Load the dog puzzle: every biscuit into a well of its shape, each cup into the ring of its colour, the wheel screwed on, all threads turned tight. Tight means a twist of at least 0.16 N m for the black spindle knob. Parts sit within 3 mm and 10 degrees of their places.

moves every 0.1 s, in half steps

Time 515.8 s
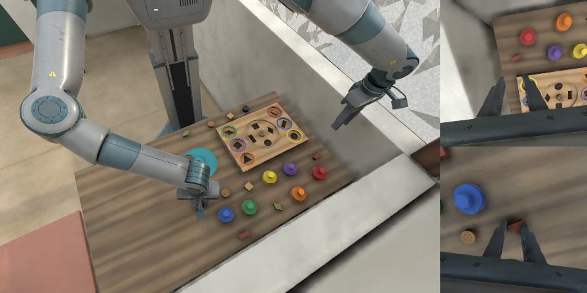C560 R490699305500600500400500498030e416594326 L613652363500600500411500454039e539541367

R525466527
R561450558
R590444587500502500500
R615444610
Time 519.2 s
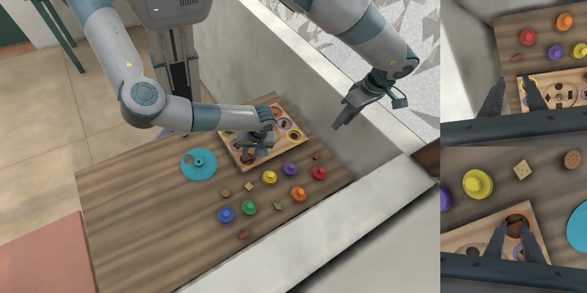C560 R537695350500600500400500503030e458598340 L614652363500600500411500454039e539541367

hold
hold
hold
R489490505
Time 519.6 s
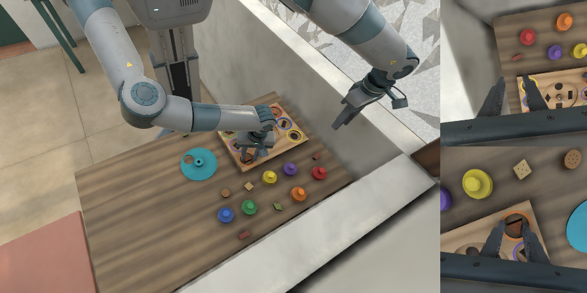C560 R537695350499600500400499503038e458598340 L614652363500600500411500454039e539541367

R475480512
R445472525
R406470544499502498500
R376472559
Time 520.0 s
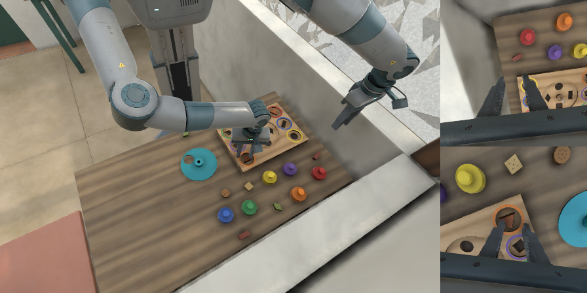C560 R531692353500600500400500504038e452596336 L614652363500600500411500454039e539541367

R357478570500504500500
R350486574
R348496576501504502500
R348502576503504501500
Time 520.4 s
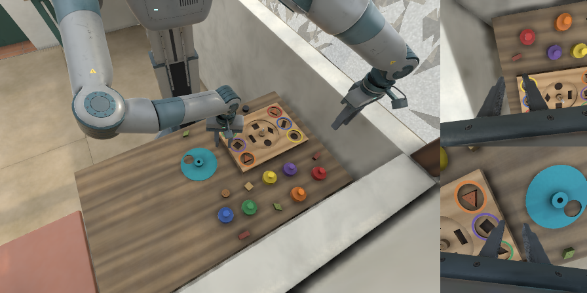C560 R511689363501600499400501505038e435596330 L613652363500600500411500454039e539541367

R348506576501504502500
R348510576501504502500
R350516574501504502500
R369518567
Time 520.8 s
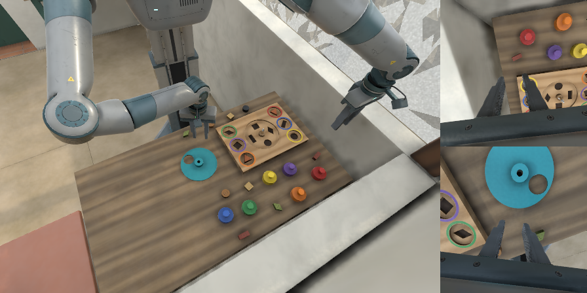C560 R484691376501600499400501507038e418600328 L613652363500600500411500454039e539541367

R396518553501504502500
R432514536
R463508520
hold
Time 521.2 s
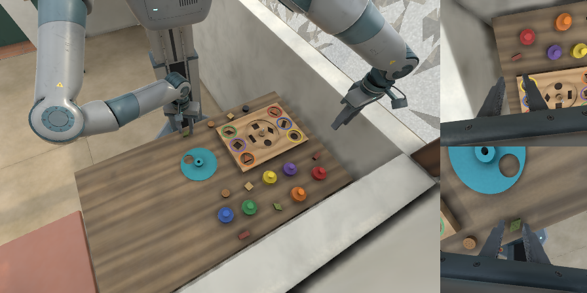C560 R471694382500600500400500509038e409604330 L613651363500600500411500453039e539541367

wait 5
R501498502
hold
hold
hold
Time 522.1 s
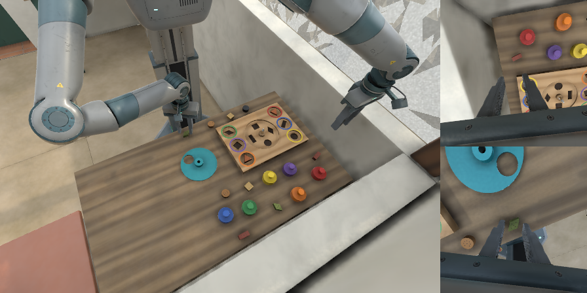C560 R470694382500600500400500509038e408605330 L613652363500600500411500454039e539541367

R501514504500502500500
R500528507500504500500
R500530507
R501520504
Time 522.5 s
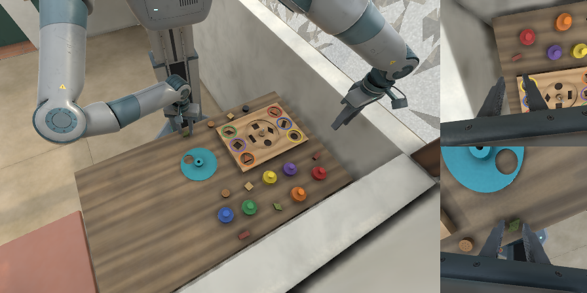C560 R470698383500600500401500511038e408607331 L613652363500600500411500454039e539541367

hold
hold
hold
R499498503500500500480
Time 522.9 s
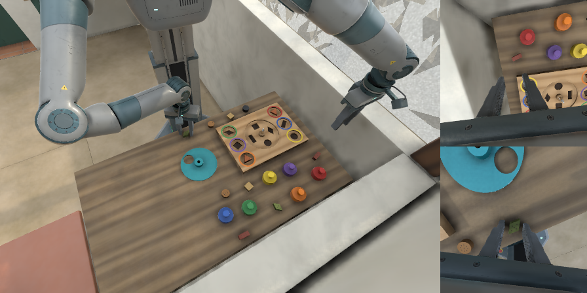C560 R470699383500600500401500511038e408608331 L613652363500600500411500454039e539541367

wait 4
R498498501500500500497
hold
hold
R511482502500510500500e511492495
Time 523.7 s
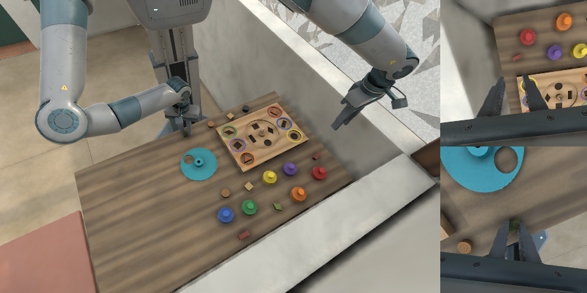C560 R470699383500600500401500511020e408608331 L613652363500600500411500454039e539541367

R531464503500522500500
R574446503499548498500
R615438502500572500500
R649442503500590500500
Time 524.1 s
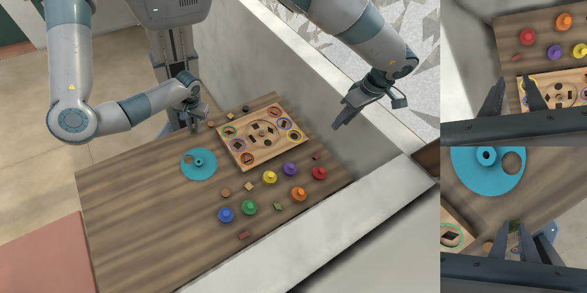C560 R482692383500600500407500537020e415608331 L613652363500600500411500454039e539541367

R665450505500598500500
R670470506500598500500
R663488506499596498500
R633508504499580498500
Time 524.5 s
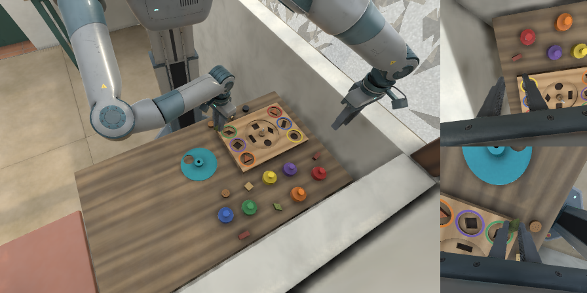C560 R509688384499600501439499580020e436613338 L614652363500600500411500454039e539541367

R594520504499560498500
R552520501499536498500
hold
hold
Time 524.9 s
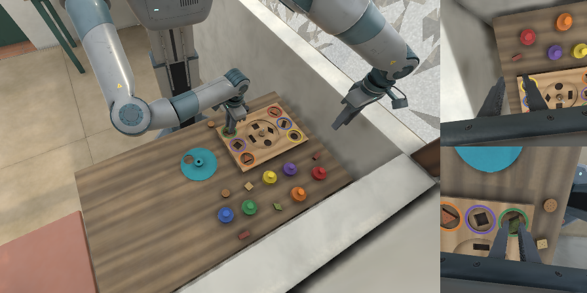C560 R519691384499600500457499590020e444617344 L614652363500600500411500454039e539541367

hold
hold
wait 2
R498506501
R498516501
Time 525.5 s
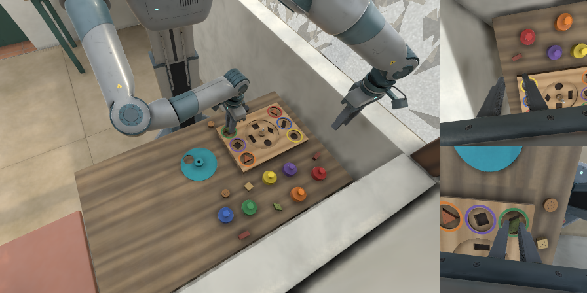C560 R519691384500600500458500591020e444618344 L614652363500600500411500454039e539541367

R498520501
R498518501
R498510501499500498500
R498504501
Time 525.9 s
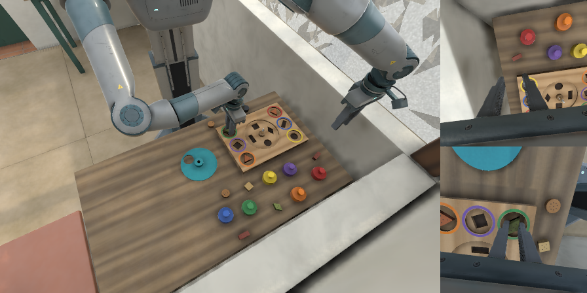C560 R519694384500600500458500591020e444619345 L614652363500600500411500453039e539541367

hold
hold
R498498501500500500508
hold
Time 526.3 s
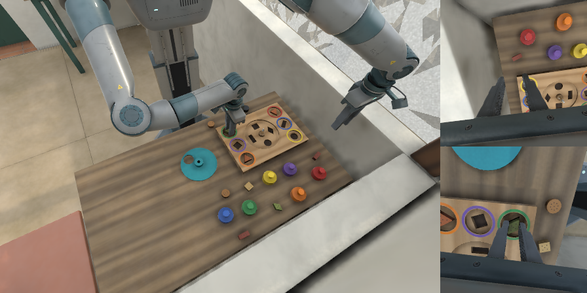C560 R519695384500600500458500591028e444619345 L614652363500600500411500454039e539541367

hold
hold
R498494508500496500500
R504478548500480500500
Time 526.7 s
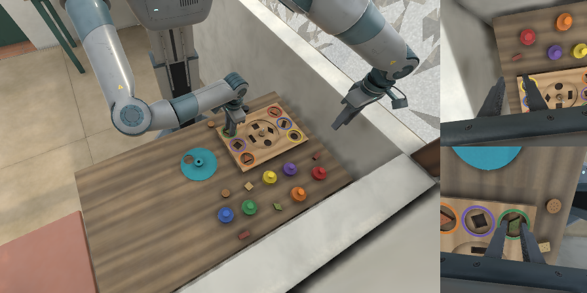C560 R519695384500600500457500590028e444619345 L614652363500600500411500454039e539541367

R506464595500460500500
R512482632500446500500
R511508642500442500507
R507522606500456500500
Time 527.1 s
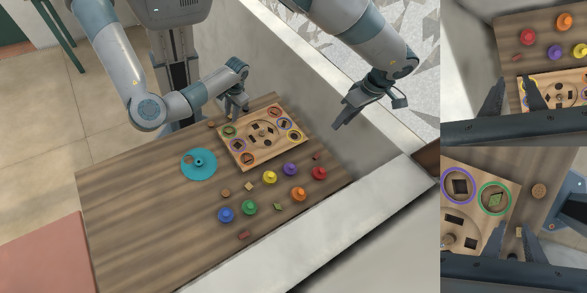C560 R521693404500600500434500575035e453620350 L614652363500600500411500454039e539541367

R502516561500474500500
hold
hold
hold
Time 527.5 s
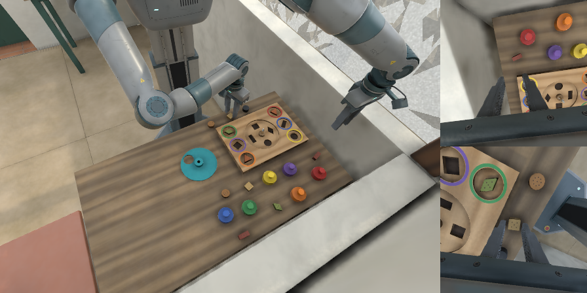C560 R521695408500600500428500570035e457621353 L614652363500600500411500454039e539541367

hold
hold
R499510503
R498524504500498500500
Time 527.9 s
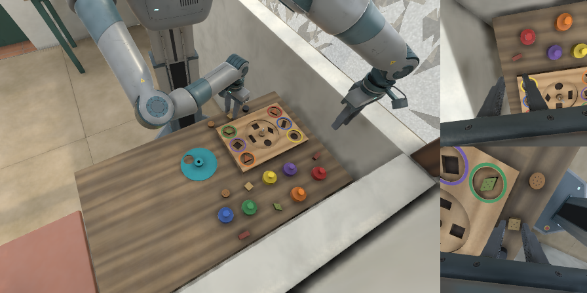C560 R521695408500600500428500570035e457621353 L614652363500600500411500454039e539541367

R497528502
R497520502
hold
hold
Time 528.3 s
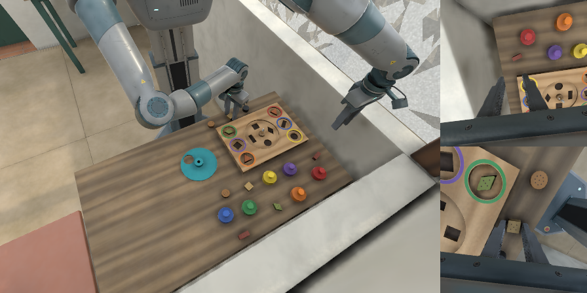C560 R521699409500600500428500569035e457623354 L614652363500600500411500453039e539541367

hold
R498498501500500500489
hold
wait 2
R498498501499500498497
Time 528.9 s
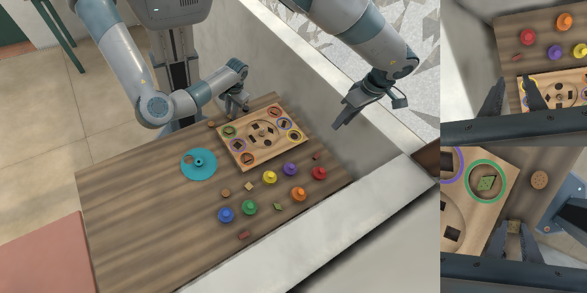C560 R521699409500600500428500569026e457623354 L614652363500600500411500454039e539541367

hold
hold
R498498501500500500500
hold
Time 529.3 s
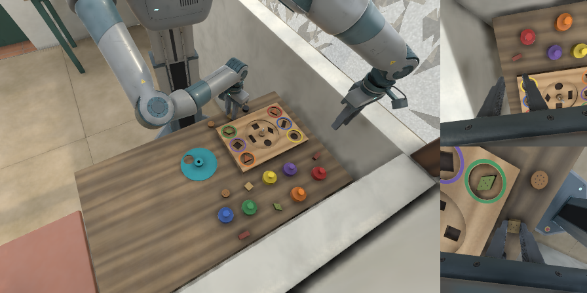C560 R521699409500600500428500569026e457623354 L614652363500600500411500454039e539541367

hold
hold
R498478497
R499458488
R503426464
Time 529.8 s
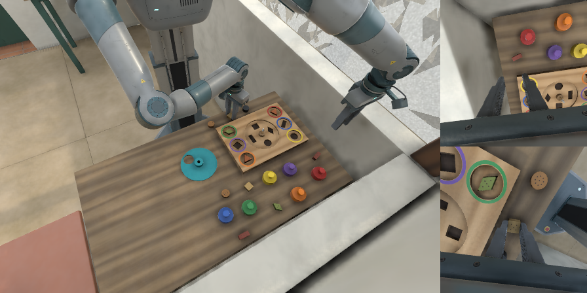C560 R521697408500600500428500569026e457622354 L614652363500600500411500454039e539541367

R507406440500498500500
R512402410500496500500
R513414387
R518442372500496500500
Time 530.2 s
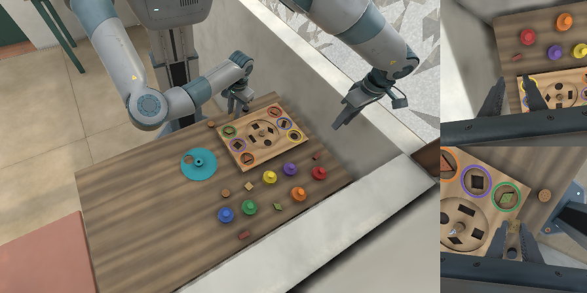C560 R523683396500600500427500568026e455611345 L614652363500600500411500454039e539541367

R519472364
R520512368500496500500
R515544379
R511558413
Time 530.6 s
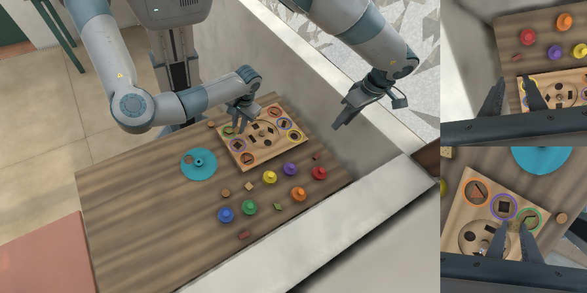C560 R527683375500600500425499566026e450605339 L614652363500600500411500454039e539541367

R505556443499498498500
R501538473
hold
hold
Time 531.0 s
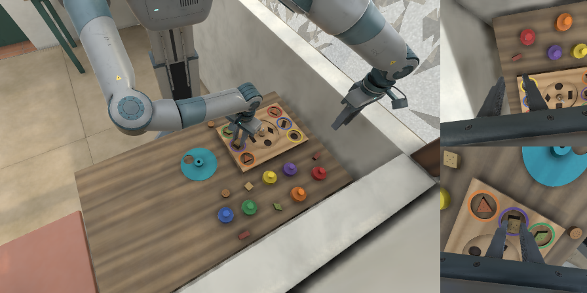C560 R528690367500600500425500566026e449607340 L614652363500600500411500454039e539541367

hold
hold
R498506501
R498516501
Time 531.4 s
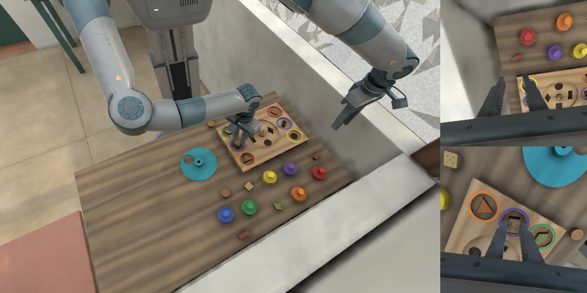C560 R528691367500600500425500566026e449608340 L614652363500600500411500454039e539541367

R498520501
R498518501
R498512501
hold
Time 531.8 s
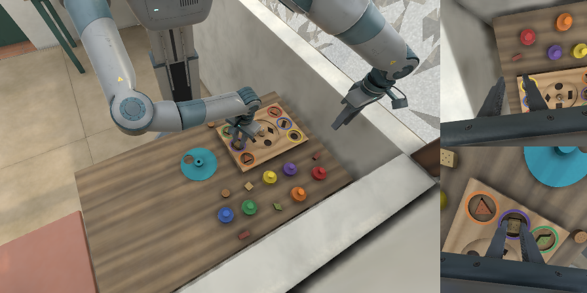C560 R528694367500600500425500566026e449609341 L614652363500600500411500454039e539541367

hold
hold
hold
R497498502500500500508
hold
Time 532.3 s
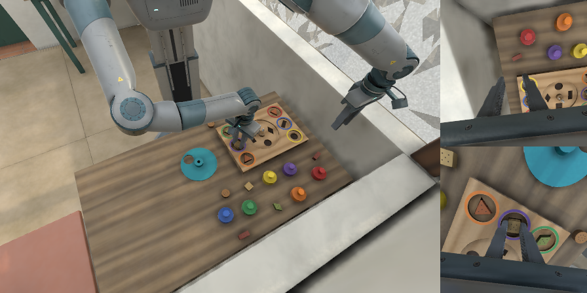C560 R528695367500600500425500566031e449610341 L614652363500600500411500454039e539541367

hold
hold
R494490506500496500500
R486478514500492500500
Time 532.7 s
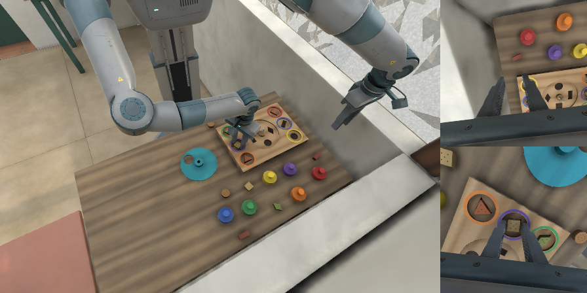C560 R527695367500600500424500566034e449610341 L614652363500600500411500454039e539541367

R465468533500482500500
R438464561500468500500
R413470582500458500513
R401480596500452500500
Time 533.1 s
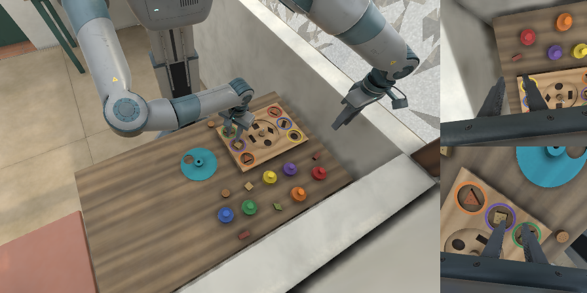C560 R520690375500600500416500554036e445608338 L614652363500600500411500454039e539541367

R397494601500450500500
R397508601501450502500
R409516590501456502500
R427520571501464502500
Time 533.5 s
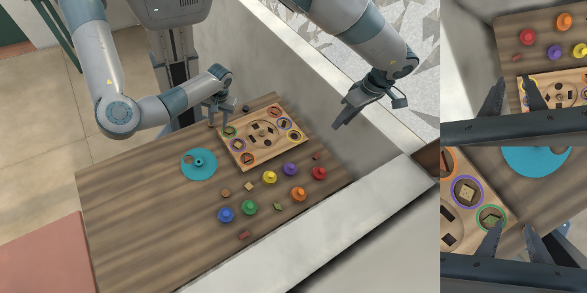C560 R504691390501600500404501530047e440610337 L613652363500600500411500454039e539541367

R452518547501476502500
R473512525
hold
hold
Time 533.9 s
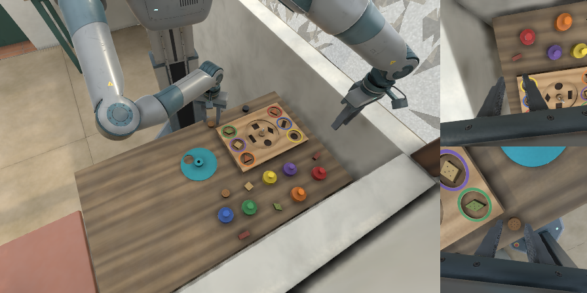C560 R498693396500600500402500520047e438612338 L614652363500600500411500454039e539541367

R497498502
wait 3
R498504504
R499512506
R497524507
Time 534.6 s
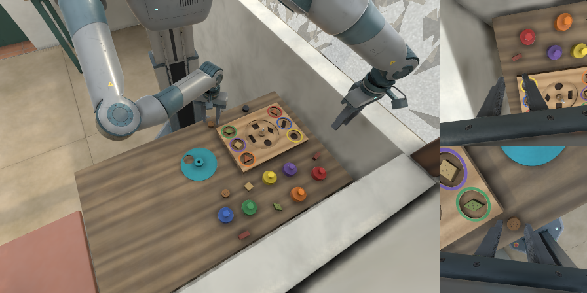C560 R498694396500600500402500520047e438612338 L614652363500600500411500454039e539541367

R498530504
R498526504
R499518503
hold
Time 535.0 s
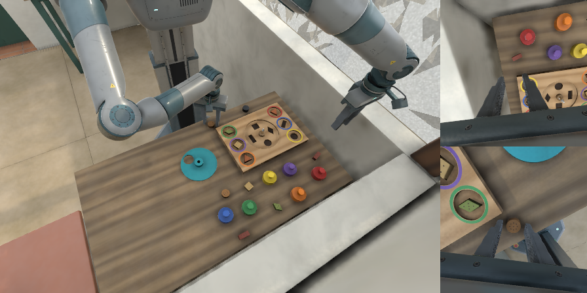C560 R498699397500600500402500520047e438615340 L614652363500600500411500454039e539541367

R498502501
hold
R498498501499500498481
hold
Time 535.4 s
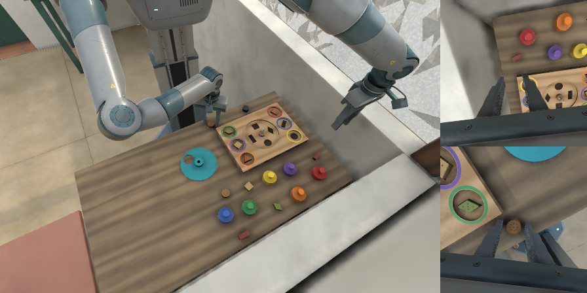C560 R498699397500600500402500520035e438615340 L614652363500600500411500454039e539541367

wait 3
R498496501500500500497
hold
hold
R502476499500496500500
R514452496500492500500
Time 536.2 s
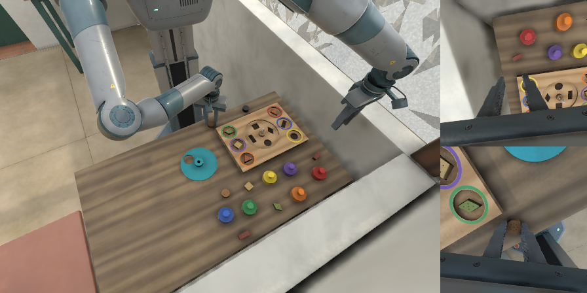C560 R498699397500600500402500519030e438615340 L614652363500600500411500454039e539541367

R550424481500484500500
R589410464500476500500
R623410451498470501500
R645418443500468500500
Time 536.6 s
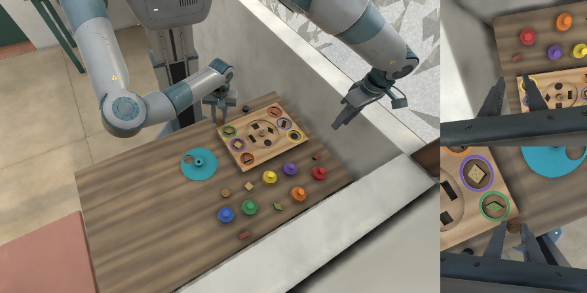C560 R509687392500600500400500508030e447604337 L613652363500600500411500454039e539541367

R654434439500466500500
R659448436500468500500
R661468435500466500500
R661488435499468498500
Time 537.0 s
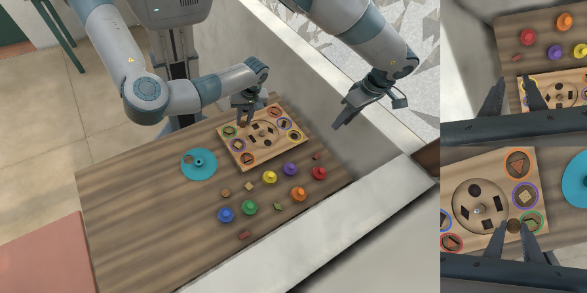C560 R535678382499600500401499490030e463594341 L614652363500600500411500454039e539541367

R652524436499468498500
R635554443498468497500
R596570460498474497500
R554568476498480497500
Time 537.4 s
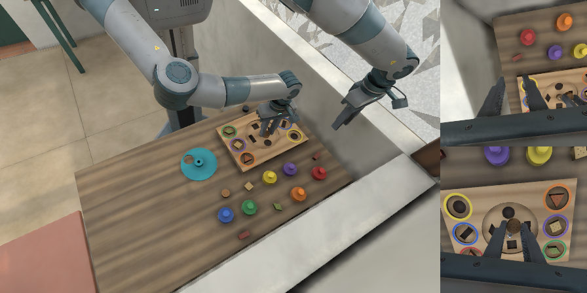C560 R556683373499600500403499474030e478594353 L614652363500600500411500454039e539541367

R521548488498488497500
hold
hold
hold
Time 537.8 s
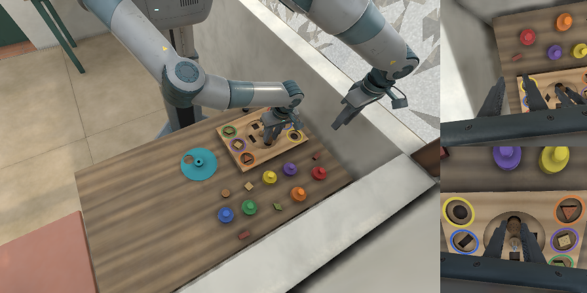C560 R561690371500600500405500468030e480597357 L613652363500600500411500454039e539541367

hold
hold
R498508501
R496516501
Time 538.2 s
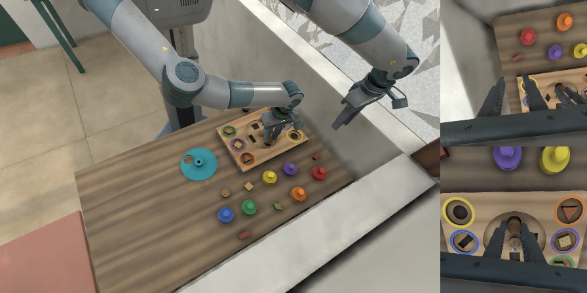C560 R561691371500600500405500468030e480598357 L614652363500600500411500454039e539541367

R496522501
R496520501
R497516502
R497510502
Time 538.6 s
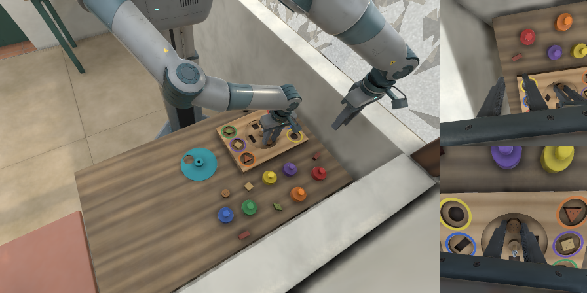C560 R561695371500600500405500468030e481600358 L614652363500600500411500454039e539541367

hold
hold
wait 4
R496496501
hold
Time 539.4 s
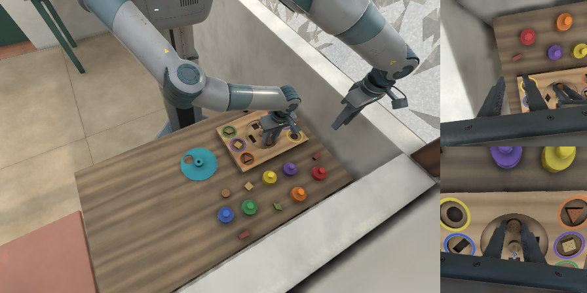C560 R560696371500600500405500468030e481600358 L614652363500600500411500454039e539541367

hold
hold
hold
R498496501500500500508
hold
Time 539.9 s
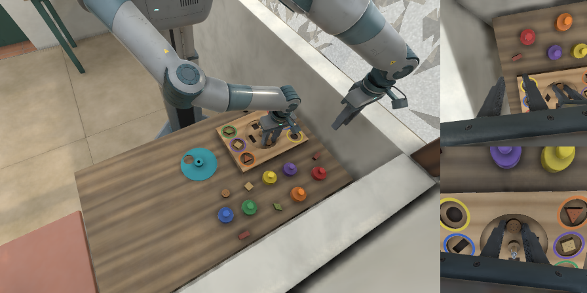C560 R560696371500600500405500468036e480600358 L614652363500600500411500454039e539541367

hold
R496496501
R496480501
R496450501
